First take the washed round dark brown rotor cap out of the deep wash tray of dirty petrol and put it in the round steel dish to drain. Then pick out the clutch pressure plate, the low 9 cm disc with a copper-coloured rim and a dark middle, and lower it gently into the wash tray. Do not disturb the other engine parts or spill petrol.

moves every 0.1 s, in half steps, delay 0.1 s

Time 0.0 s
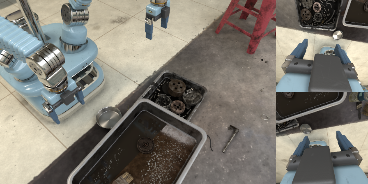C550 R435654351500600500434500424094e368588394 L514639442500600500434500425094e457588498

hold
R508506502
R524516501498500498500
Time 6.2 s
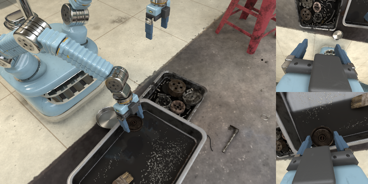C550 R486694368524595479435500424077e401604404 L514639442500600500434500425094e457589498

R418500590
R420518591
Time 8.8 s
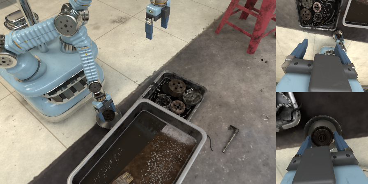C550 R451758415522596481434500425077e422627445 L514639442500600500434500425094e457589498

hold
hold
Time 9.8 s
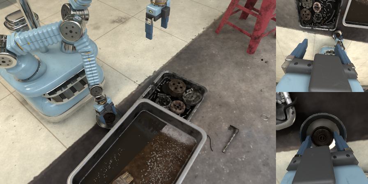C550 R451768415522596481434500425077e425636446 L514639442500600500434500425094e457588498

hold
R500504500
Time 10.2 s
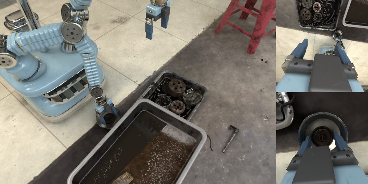C550 R451769415522596481434500425089e425637446 L514639442500600500434500425094e457588498

hold
hold
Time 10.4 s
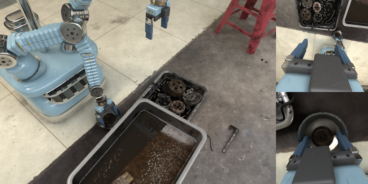C550 R451769415522596481434500425094e425637446 L514639442500600500434500425094e457589498

hold
R500484500 L504518499500498498500
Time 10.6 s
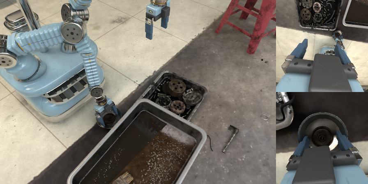C550 R451769415522596481434500425094e425637446 L514639442500600500434500425094e457589498

R500464500 L513538498498496498500
R500440500 L523568496498492498500
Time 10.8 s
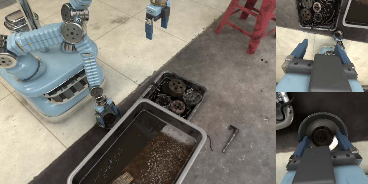C550 R451767415522596481434500425094e424634446 L515641442500600500435500424094e458589498

R500422498 L531590496499490496500
R503402494 L538608493499488496500
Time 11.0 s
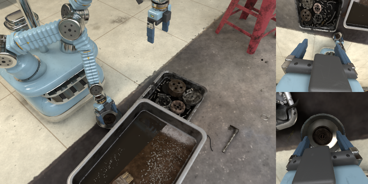C550 R451761415522596481434500424094e422627445 L518647442501600499437500422094e459590497

R505390493 L540614493497488493500
R500384490 L540616493497486493500
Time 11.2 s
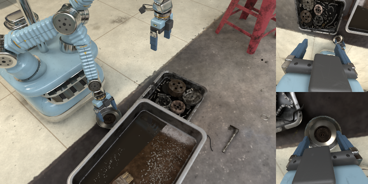C550 R451751415522596481434500424094e418617443 L521658441502600499440501420094e462593495

R493384484 L540616493497486493500
R484384479 L542616494497486495500
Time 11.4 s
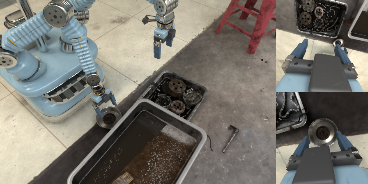C550 R451739414522596481434500424094e411607440 L525669441504600499444501417094e465596493

R476386475 L542616494497488493500
R467390471e408412448 L542614494497488493500
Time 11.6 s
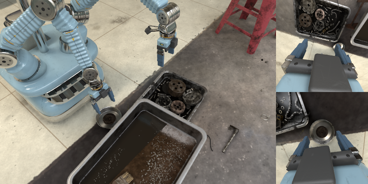C550 R450728412522596481435500424094e404598437 L529681440505600498448501415094e469601491

R458394465e401418444 L542616494497488493500
R449400458e395428443 L542616494497486493500
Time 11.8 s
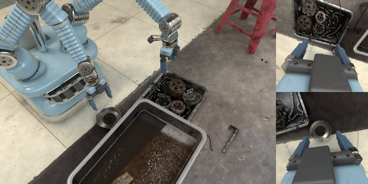C550 R446717409522596481435500424094e394590431 L534692439507600498451502413094e473606488

R442406454e390438448 L542616494497486493500
R434414449 L542616494497486493500
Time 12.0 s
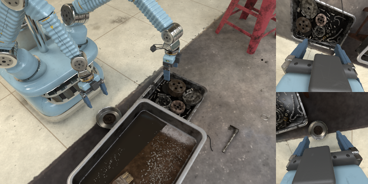C550 R441707405522596481435500424094e384583427 L537703439509600498455502410094e476613485

R427420447 L542616492497488493500
R421426444 L540616491497488493500
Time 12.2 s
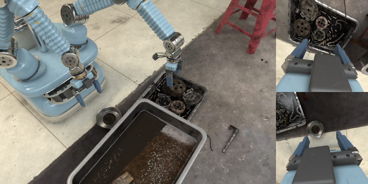C550 R435699400522596481435500424094e372579422 L542714438511599497460502409094e480621482

R419432444 L540616493497488493500
R421436444 L538618495497486493500
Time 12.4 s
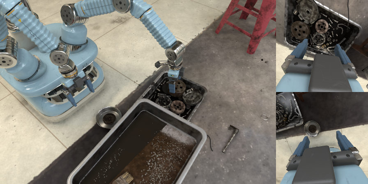C550 R429693396523596481435501424094e366577420 L544722438512599497462502407094e481625480

R426442449 L533618496497486493500
R442456460 L525608495497488493500
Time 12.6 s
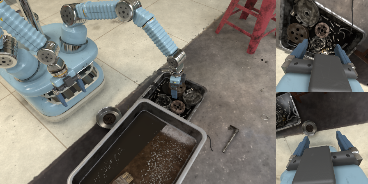C550 R420686390523596481435501424094e347575414 L549737437514599497468502405094e485640477

R461472472 L517592495497492493500
R479486484 L511564496
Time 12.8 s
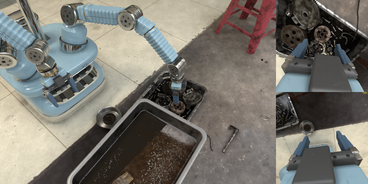C550 R415681386523596481435501424094e340576412 L551747437516599497471502404094e486648475

L506540499
L502518498
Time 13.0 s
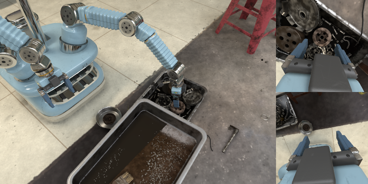C550 R413680385522596481435500424094e338576411 L552753437517599497472502404094e486652475

L500510500
hold
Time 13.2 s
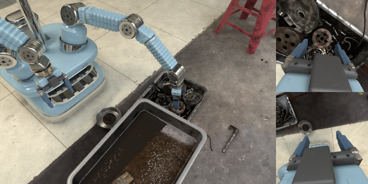C550 R413680385522596481434500424094e339576411 L552754436517598497472502404094e486653475

hold
L500500500
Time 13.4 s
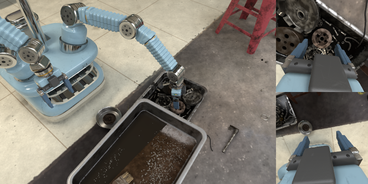C550 R413680385522596481434500425094e339576411 L552754436517598497472502404094e486653475

hold
hold
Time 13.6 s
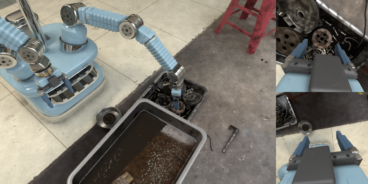C550 R413680385522596481434500425094e339576411 L552754436517598497472502404094e486653475

L502514498
L502528498
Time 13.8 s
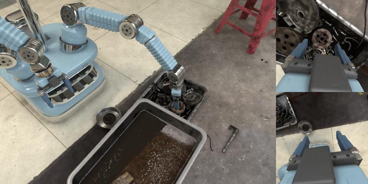C550 R413680385522596481434500425094e339576411 L552754436517598497472502404094e486654475

L504542499
L504542501
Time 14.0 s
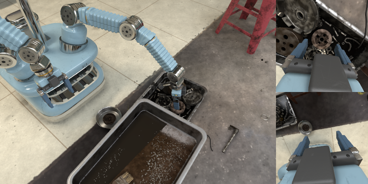C550 R413680385522596481434500425094e339576411 L552758436517598497472502404094e486658474

L504538501
L502530498
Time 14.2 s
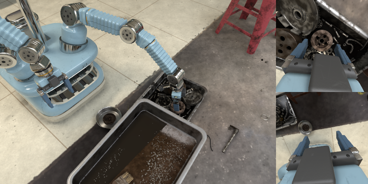C550 R413680385522596481434500425094e339576411 L553762436517598497472502404094e486662474

L502524498
L500524498
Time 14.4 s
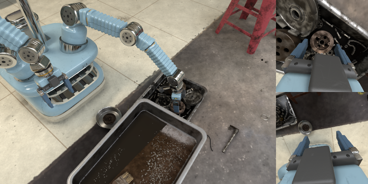C550 R413680385522596481434500425094e339576411 L553764436517598497472502404094e485665474

L502524500
L502522500
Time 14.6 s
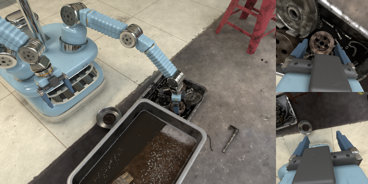C550 R413680385522596481434500425094e339576411 L553766436517598497472502404094e485668474

L502514500
hold
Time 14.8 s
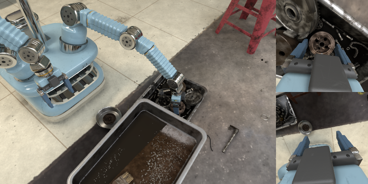C550 R413680385522596481434500425094e339576411 L554769436517598497472502404094e485671474

hold
L500500500500500500478
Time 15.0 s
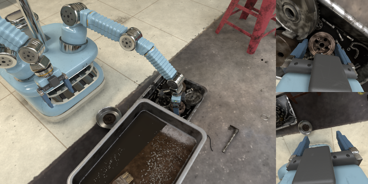C550 R413680385522596481434500425094e339576411 L554769436517598497472502404094e485671474

hold
hold
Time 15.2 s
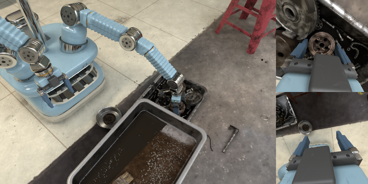C550 R413680385522596481434500425094e339576411 L554769436517598497472502404088e485671474

hold
hold
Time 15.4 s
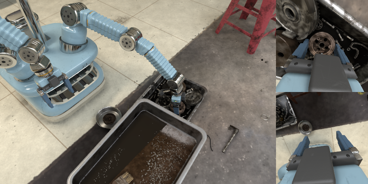C550 R413680385522596481434500425094e339576411 L554769436517598497472502404088e485671474

hold
L498484500
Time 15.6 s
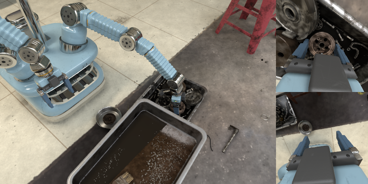C550 R413680385522596481434500425094e339576411 L554769436517598497472502404088e485671474

L498466500
L498442500
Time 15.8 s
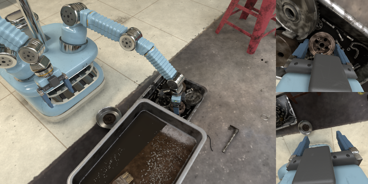C550 R413680385522596481434500425094e339576411 L553768436517598497472502404088e485670474

L496430501
L494416499500502500500
